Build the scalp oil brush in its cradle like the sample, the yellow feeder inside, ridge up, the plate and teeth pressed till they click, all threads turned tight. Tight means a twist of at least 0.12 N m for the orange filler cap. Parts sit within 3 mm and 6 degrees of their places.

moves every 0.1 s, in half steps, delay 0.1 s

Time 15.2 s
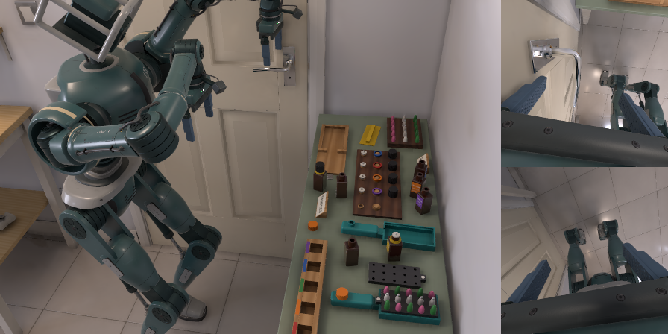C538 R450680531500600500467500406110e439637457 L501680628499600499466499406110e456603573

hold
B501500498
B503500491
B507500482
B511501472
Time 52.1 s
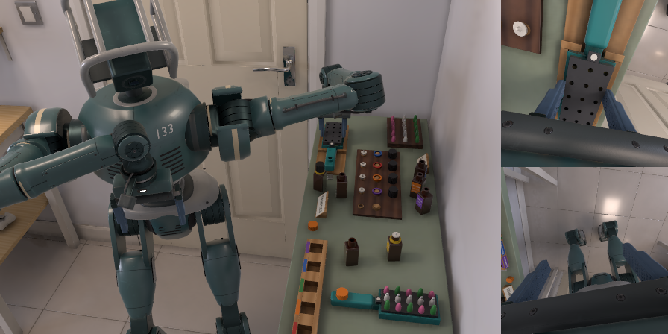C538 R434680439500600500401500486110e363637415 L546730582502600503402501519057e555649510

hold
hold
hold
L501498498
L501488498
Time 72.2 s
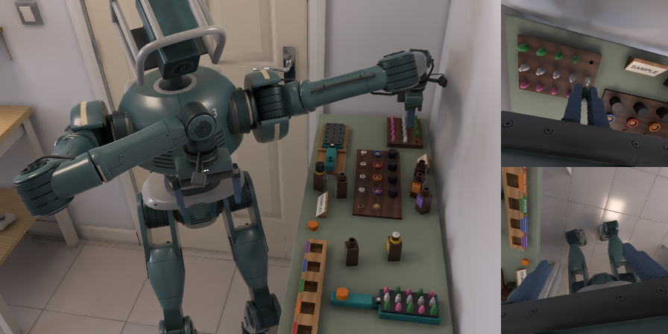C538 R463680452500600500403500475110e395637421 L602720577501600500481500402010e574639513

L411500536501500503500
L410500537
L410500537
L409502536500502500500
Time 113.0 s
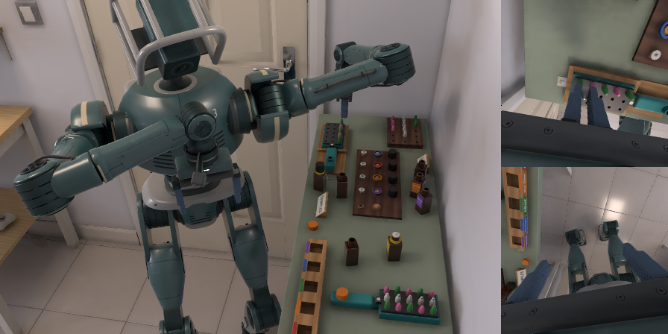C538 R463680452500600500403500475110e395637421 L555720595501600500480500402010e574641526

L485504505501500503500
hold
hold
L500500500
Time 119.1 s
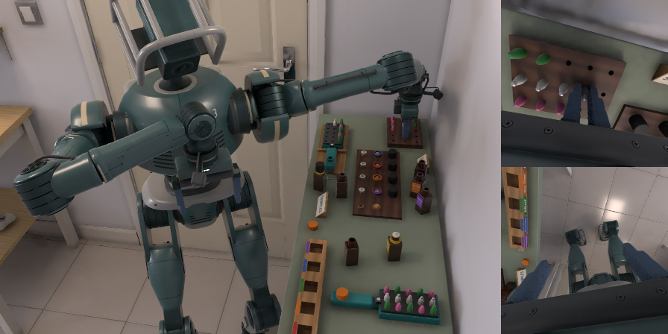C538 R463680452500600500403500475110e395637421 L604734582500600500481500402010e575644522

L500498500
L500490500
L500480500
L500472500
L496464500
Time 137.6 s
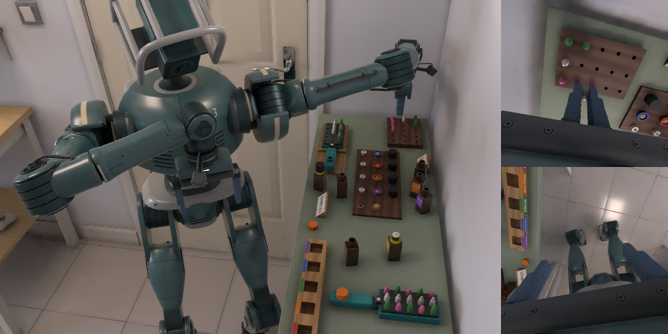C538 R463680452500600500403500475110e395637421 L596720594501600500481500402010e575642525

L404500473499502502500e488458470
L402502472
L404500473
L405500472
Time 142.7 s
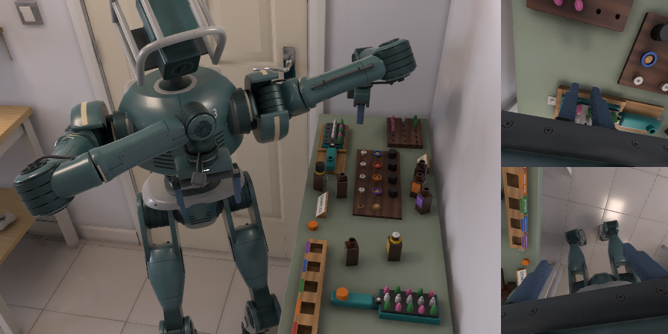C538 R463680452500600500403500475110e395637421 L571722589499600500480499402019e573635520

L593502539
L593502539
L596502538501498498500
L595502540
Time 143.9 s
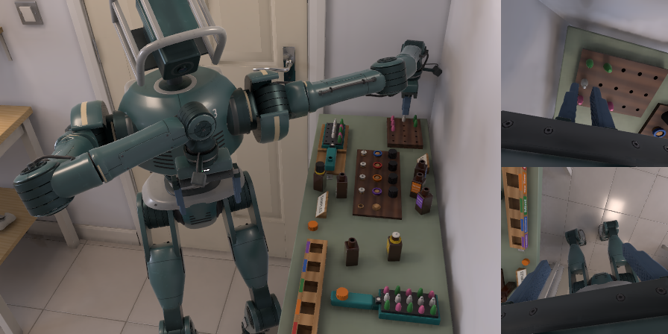C538 R463680452500600500403500475110e395637421 L608726604500600500482500402019e575655539

L500510500
L500520500
L500528500
L500530500
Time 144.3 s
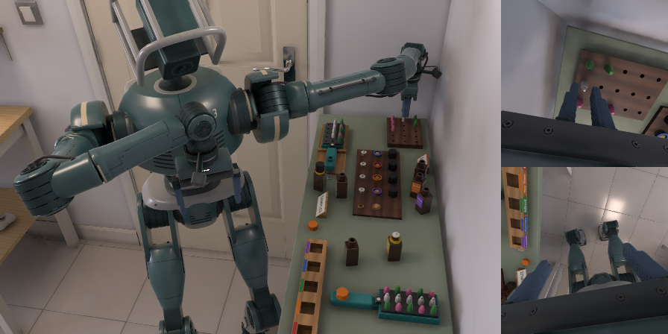C538 R463680452500600500403500475110e395637421 L608729604500600501482501402019e575656539

L500526500
L500520500
L500512500
hold
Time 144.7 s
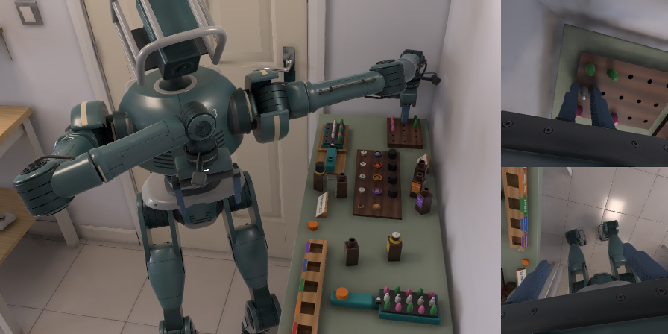C538 R463680452500600500403500475110e395637421 L608734604500600501482501402019e575657540

hold
L500498500500500500487
hold
hold
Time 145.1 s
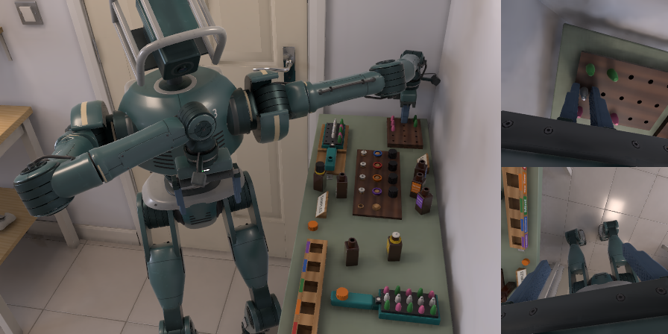C538 R463680452500600500403500475110e395637421 L608734604500600500482500402012e575658540

hold
L500498500
L500490500
L500482500
L500472500
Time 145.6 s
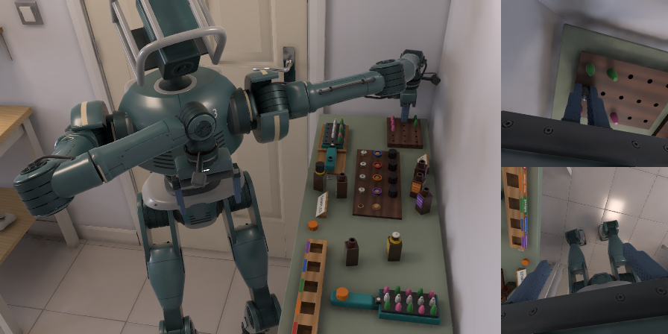C538 R463680452500600500403500475110e395637421 L608732604500600501481501402010e575657540

L497464498
L480450490
L458440480
L432458466
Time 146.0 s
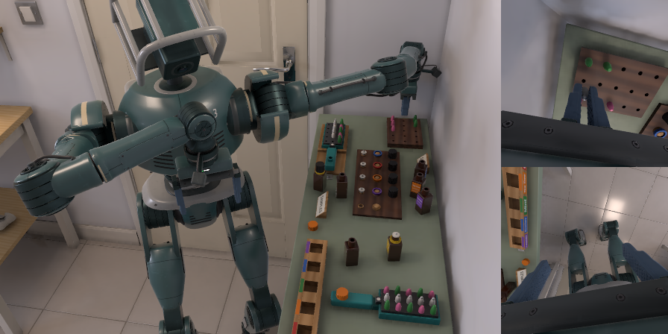C538 R463680452500600500403500475110e395637421 L605723603501600501482501402010e575650534

L412486457e494434448
L402500453499502502500
L403500452
L403502452
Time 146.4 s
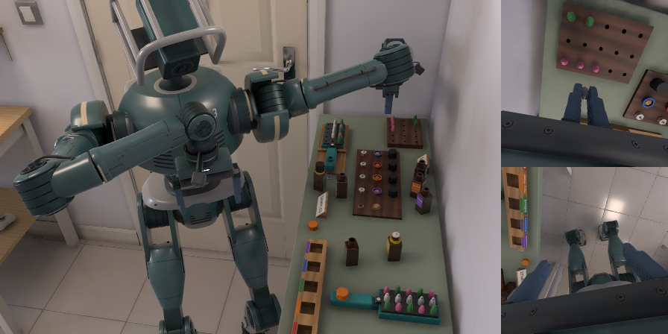C538 R463680452500600500403500475110e395637421 L586719594501600500481500402010e573637523

L402502453
L402502453
L403500452
L403500452
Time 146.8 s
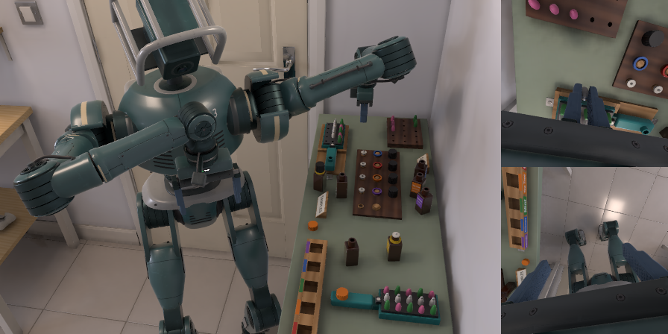C538 R463680452500600500403500475110e395637421 L568720584501600500480500402010e571631517

L407500456501502503500
L425504465
L448506474
L473504486
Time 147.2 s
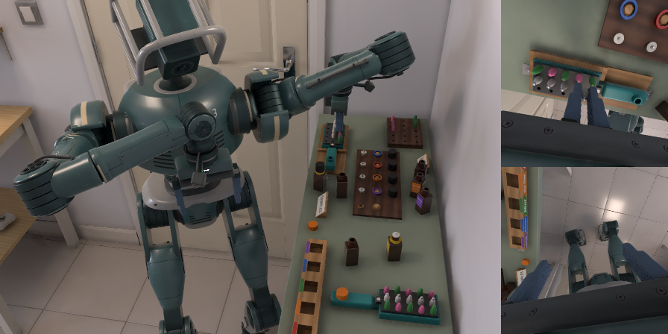C538 R463680452500600500403500475110e395637421 L549720575500600500479500402010e569627513

L492502498
hold
L500500500
L500502500
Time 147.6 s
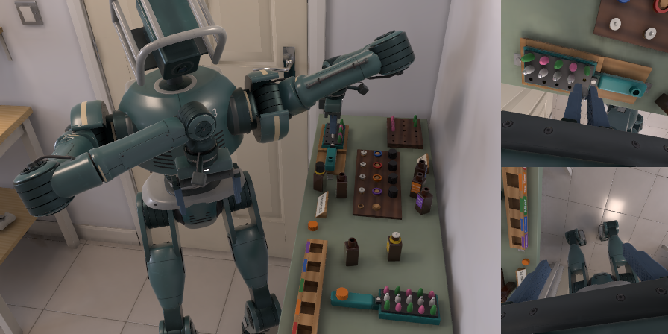C538 R463680452500600500403500475110e395637421 L545720573500600500479500402010e569627513

L500514500
L502526501499500497500
L503528499
L500524500
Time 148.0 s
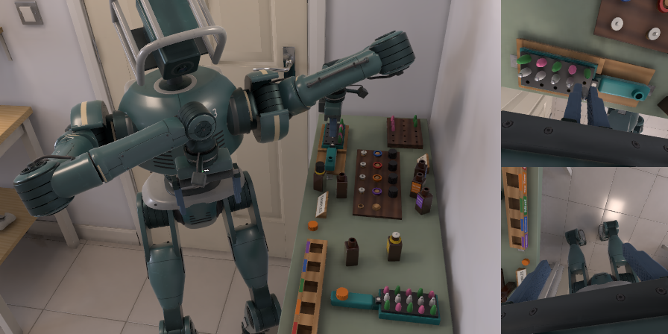C538 R463680452500600500403500475110e395637421 L545724573501600500479500402010e569628515

L500516500
L500512500
L500512500
L500510500
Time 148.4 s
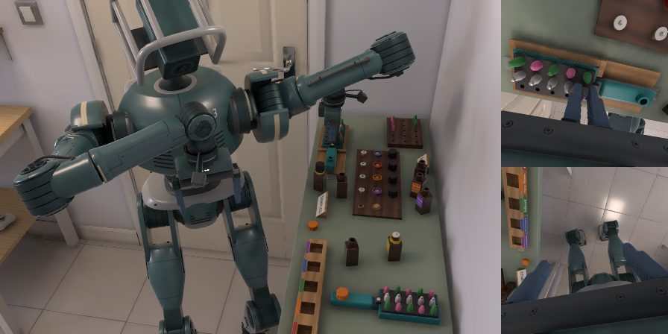C538 R463680452500600500403500475110e395637421 L545728573501600500479500402010e570629518

L500506500
hold
hold
L500508500
L500516500
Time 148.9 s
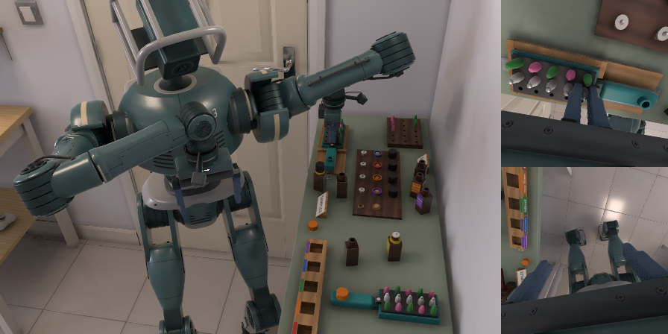C538 R463680452500600500403500475110e395637421 L545729573501600500479500402010e571630518

L500522500
L501528498
L501528498
hold
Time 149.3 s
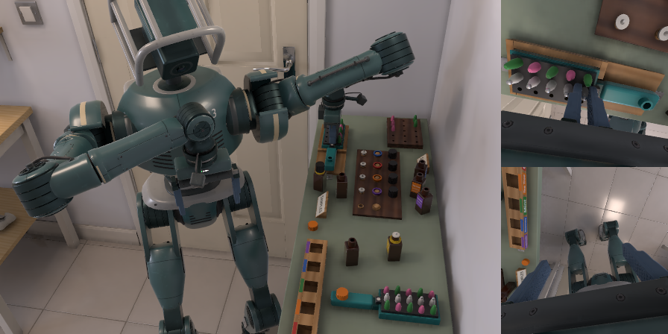C538 R463681452500600500403500475110e395637421 L545729573501600501479501402010e571630519

hold
hold
L501512498499500502500
L500502500499500502510
L500500500499500502504
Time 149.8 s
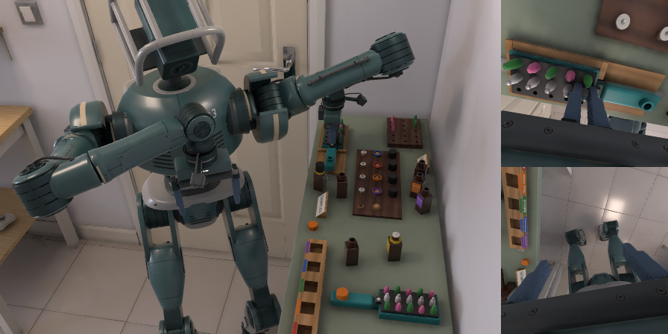C538 R463681452500600500403500475110e395637421 L545730573501600500479501402010e571630519

hold
L502498501
hold
L500496500
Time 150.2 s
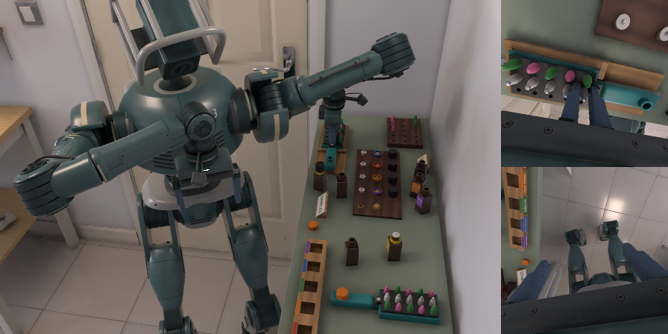C538 R463680452500600500403500475110e395637421 L545730573500600500479500402014e571630518

L498490499
L499476497
L506462501
L531464511
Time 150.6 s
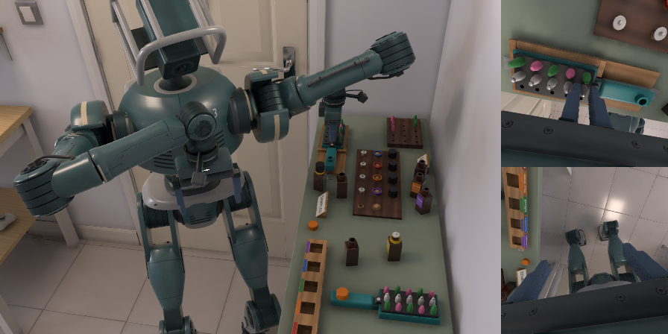C538 R463680452500600500403500475110e395637421 L545726573500600500479500402014e570629517

L559474521
L579488528
L591498531500498500505
L594504533
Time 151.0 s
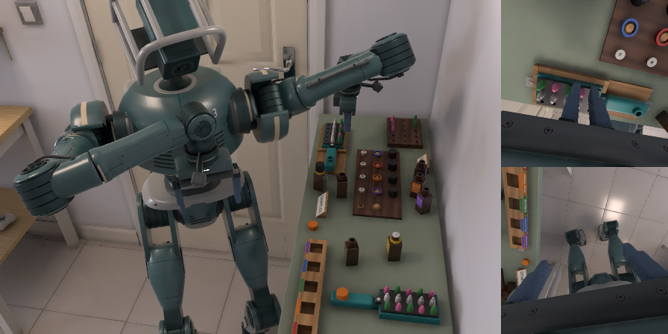C538 R463680452500600500403500475110e395637421 L559721578500600500480500402015e570628514

L594502533
L594502533
L593502535
L593502535501498498500
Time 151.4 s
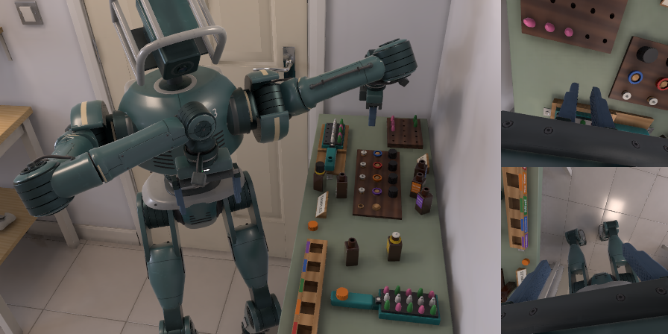C538 R463680452500600500403500475110e395637421 L579722585499600500480500402019e572633517

L587504531
L564514522
L538522514
L516516505
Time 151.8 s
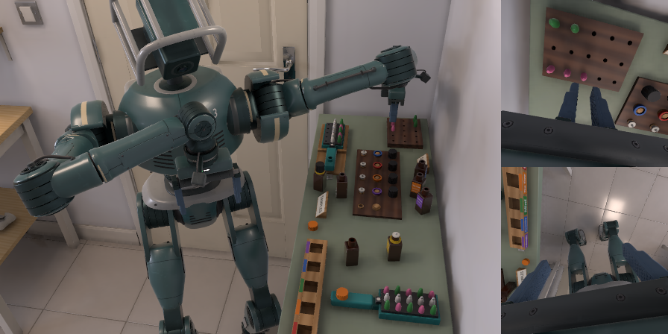C538 R463680452500600500403500475110e395637421 L596724591499600500481500402019e575641524

L504506500
hold
L500500500
L500502500
L500512500
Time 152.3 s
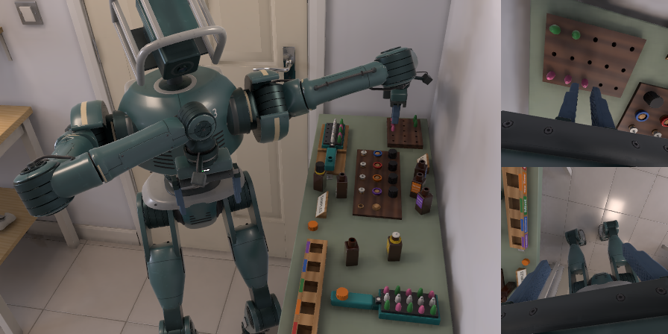C538 R463680452500600500403500475110e395637421 L597725591500600500481500402019e575642525

L497524501
L499530502
L500532500
L500526500
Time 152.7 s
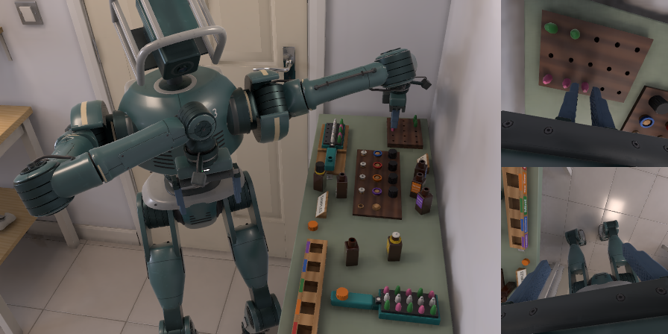C538 R463680452500600500403500475110e395637421 L597730591500600500481500402019e575643526

L500518500
L500512500
hold
hold
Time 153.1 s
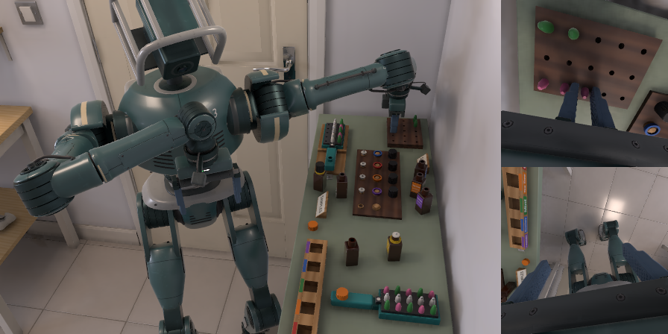C538 R463680452500600500403500475110e395637421 L597734591500600500481500402019e575645528

L500498500500500500487
hold
hold
hold
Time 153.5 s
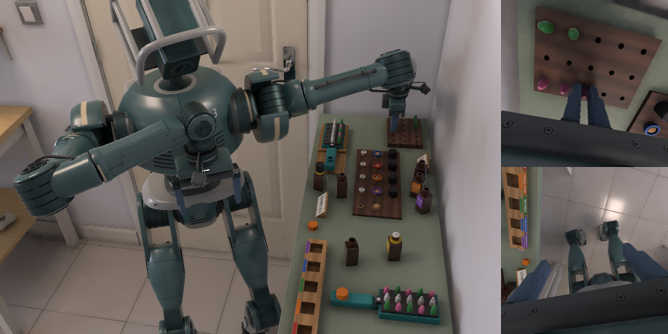C538 R463680452500600500403500475110e395637421 L597734591500600500481500402010e575645527

hold
L500492500
L500480500
L500470500
L496464500e497482493
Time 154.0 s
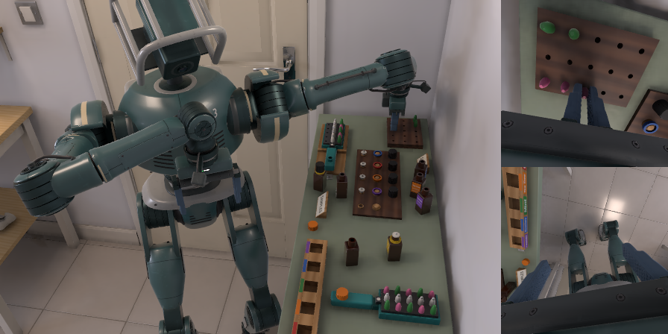C538 R463680452500600500403500475110e395637421 L597732591500600500481500402010e575644527

L481450500
L460442504
L435458508
L412484511499502502500
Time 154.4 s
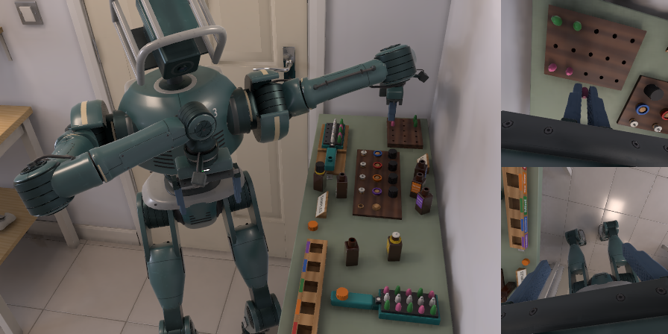C538 R463680452500600500403500475110e395637421 L592722592500600501481501402010e574639524

L401498513
L401500513
L400502512
L400502512
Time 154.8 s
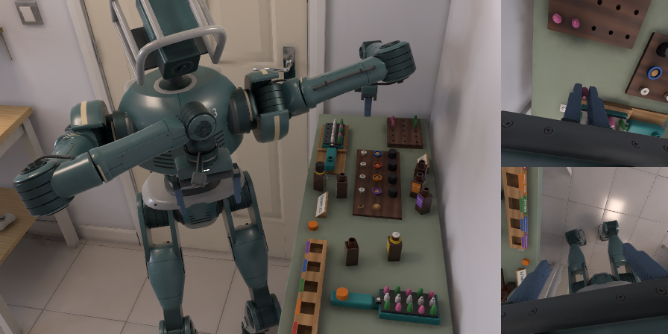C538 R463680452500600500403500475110e395637421 L569719595500600500480500402010e574638525

L404500513
L408500513499502502500
L429506509
L452510506
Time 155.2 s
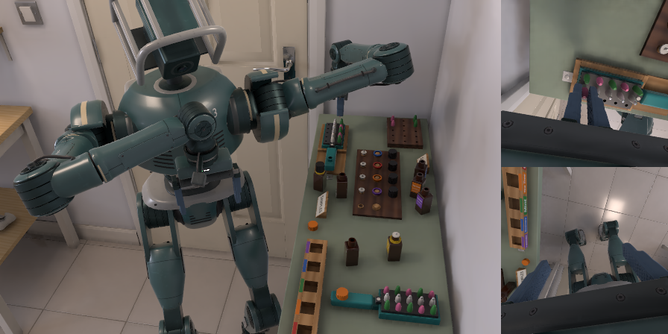C538 R463680452500600500403500475110e395637421 L551719597500600500480500402010e575642529

L476506502502500501500
hold
L500500500
hold
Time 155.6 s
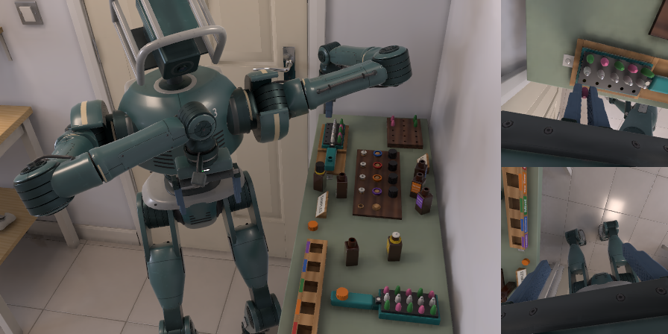C538 R463680452500600500403500475110e395637421 L545721598500600500480500402010e575645532

hold
hold
L500512500
L501526498498500499500
L501528498
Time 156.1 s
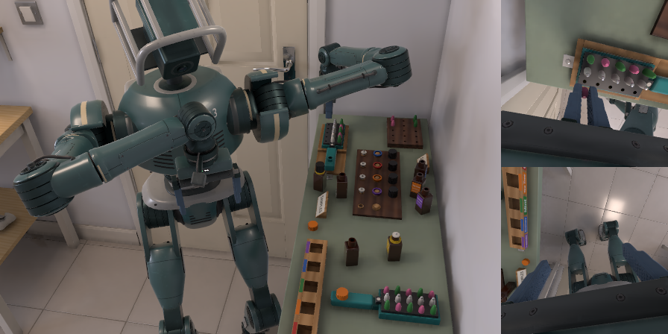C538 R463680452500600500403500475110e395637421 L545723598500600500480500402010e575645532

L502522501
L500518500
L500514500
L500512500
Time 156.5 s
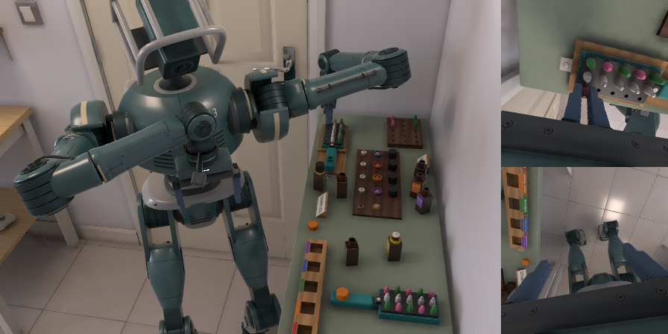C538 R463680452500600500403500475110e395637421 L545727598500600500480500402010e575647534

L500510500
hold
hold
hold
L500508500
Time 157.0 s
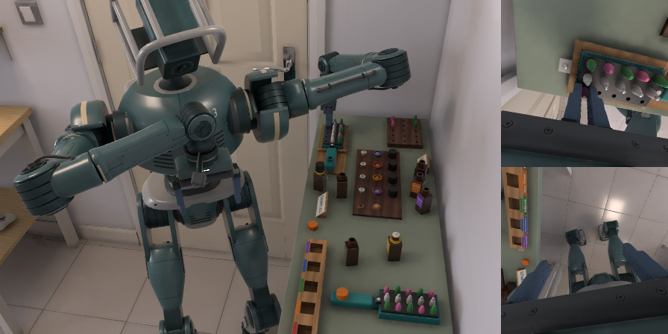C538 R463680452500600500403500475110e395637421 L545729598500600500480500402010e575647534

L500516500
L500522500
L500530500
L500530500
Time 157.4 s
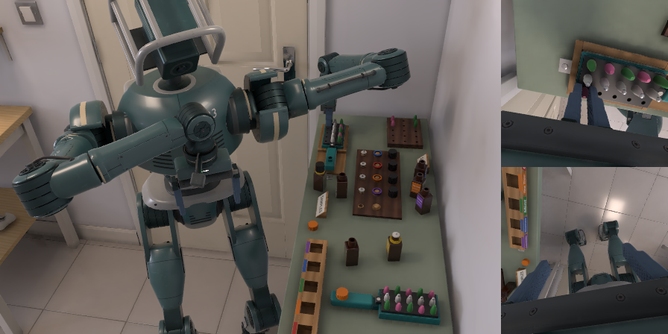C538 R463681452500600500403500475110e395637421 L545729598501600500480500402010e575648535

hold
hold
hold
L500514500
L500502500500500500510
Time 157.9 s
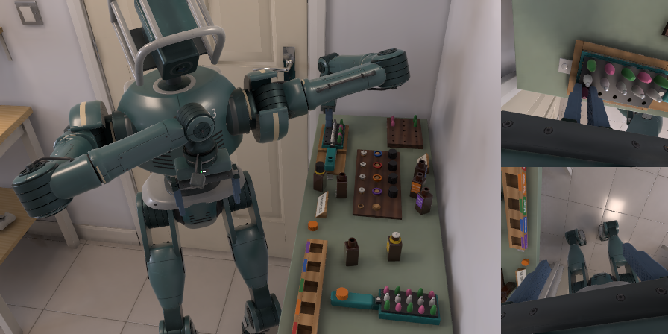C538 R463681452500600500403500475110e395637421 L545730598500600500480500402010e575648535

L500500500500500500504
L500498500
L500494500
L500488500
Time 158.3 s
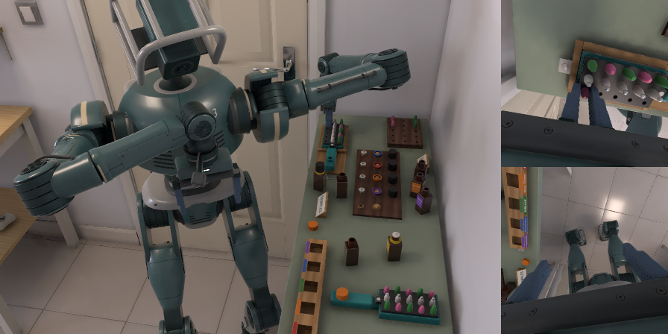C538 R463680452500600500403500475110e395637421 L545729598500600500480500402014e575648535

L500474500
L505462499
L536464498
L568476499
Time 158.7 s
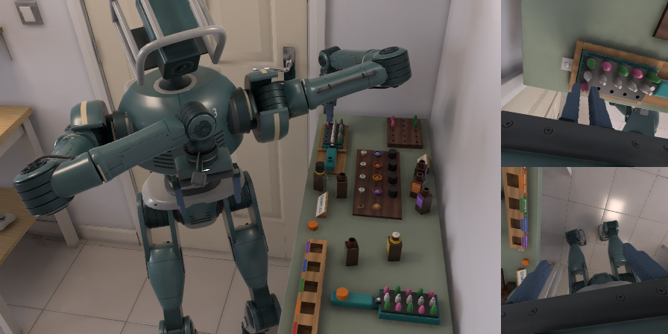C538 R463680452500600500403500475110e395637421 L546723598500600500480500402014e575646533

L593490497
L605498495500498500505
L605500495
L607500496
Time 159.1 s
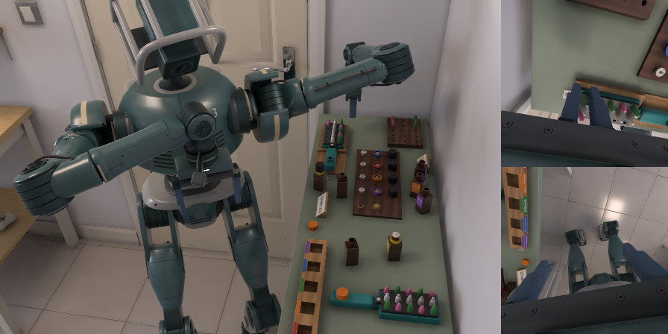C538 R463680452500600500403500475110e395637421 L567721597500600500480500402019e574640527

L607502496
L607502496
L607502496
L605502495500498500500
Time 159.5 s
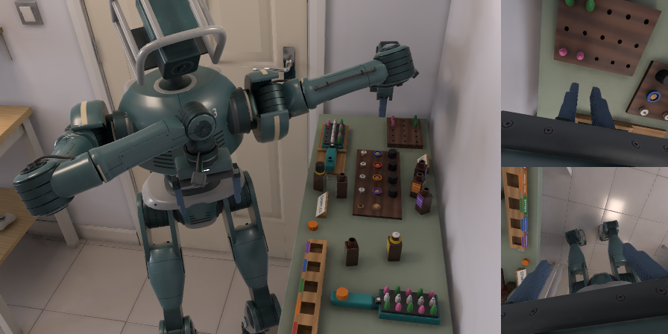C538 R463680452500600500403500475110e395637421 L593722596500600500480500402019e575642527

L605502495
L601506495
L574516497
L544526501499500497500
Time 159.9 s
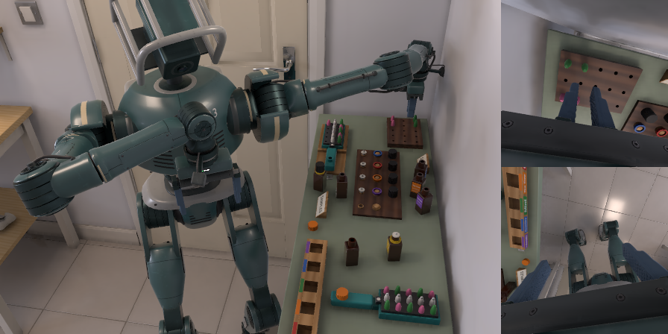C538 R463680452500600500403500475110e395637421 L612723595499600500481500402019e576648531

L519520500
hold
L500500500
hold
